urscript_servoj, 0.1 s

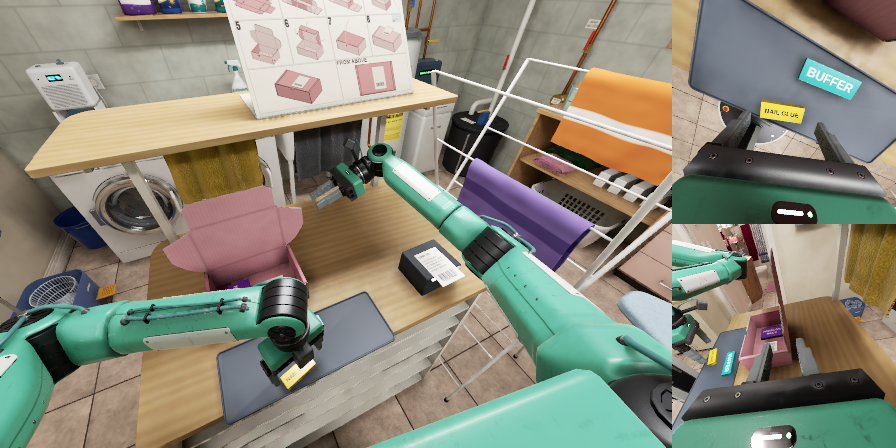R joints 59 29 -46 63 122 -85 -76, 703 -132 202, -17 92 -34, 98 17 -3, 36. L joints 64 19 -88 123 66 -98 128, 360 -4 62, 0 0 -100, 43 -90 0, 95. Torso joints 689. Base. Camera 136 -24 636, 71 -20 -67, -27 -96 0
servoj([1.0346, 0.5082, -0.8056, 1.0918, 2.1265, -1.4761, -1.3262]) # right
rq_move(173) # right
servoj([1.1210, 0.3257, -1.5412, 2.1484, 1.1449, -1.7052, 2.2368]) # left
rq_move(35) # left
set_torso([0.689])
set_base([0.000, 0.000, 0.0000])

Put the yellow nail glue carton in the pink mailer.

servoj([1.1142, 0.3230, -1.5447, 2.1487, 1.1369, -1.7047, 2.2499]) # left
set_base([0.000, 0.000, -0.0002])
